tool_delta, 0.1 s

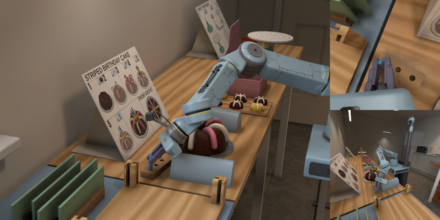R -14 695 1473, -68 71 -15, -21 1 98, 12. Base. Camera 753, 1 35 94, 100 -4 0

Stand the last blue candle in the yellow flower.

R499498502499501500497 B500500500
